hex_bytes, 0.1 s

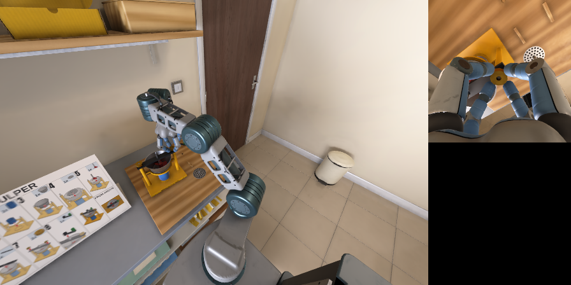R -213 496 532, 0 100 0, 75 0 -66, 28, tips 0 -25 158, 23 0 157, 0 22 158, -24 0 157. Base. Camera 704, 0 66 75, 100 0 0

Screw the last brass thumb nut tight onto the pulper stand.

7FF7FF7EA7FF8005F2ABC8007D180083B8008008008407FF7CD800800800800800
